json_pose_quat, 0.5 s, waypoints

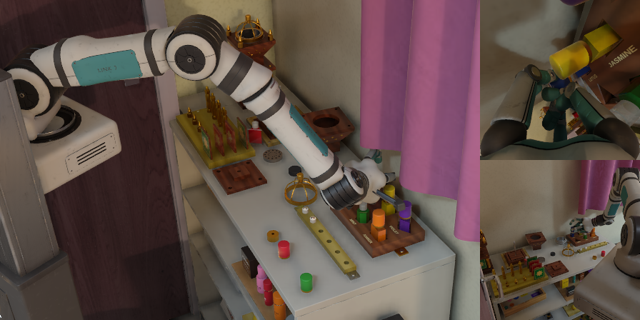R 599 -451 86, 83 27 -48, -43 86 -26, 20, tips 0 -15 146, -22 7 87, -9 -14 111, -12 18 149, -39 -13 146. Base. Camera -594 -1286 1115, 57 61 -55, 69 -72 -8
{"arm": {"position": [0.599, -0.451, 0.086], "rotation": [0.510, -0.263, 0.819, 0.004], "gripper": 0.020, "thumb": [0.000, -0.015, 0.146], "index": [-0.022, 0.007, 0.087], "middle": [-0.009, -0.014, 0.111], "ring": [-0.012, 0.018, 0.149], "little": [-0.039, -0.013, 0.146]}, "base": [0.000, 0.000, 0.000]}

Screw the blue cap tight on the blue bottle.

{"arm": {"position": [0.598, -0.446, 0.086], "rotation": [0.476, -0.098, 0.869, -0.096], "gripper": 0.006, "thumb": [0.000, -0.018, 0.149], "index": [-0.020, 0.007, 0.093], "middle": [-0.012, -0.016, 0.105], "ring": [-0.007, 0.005, 0.142]}}
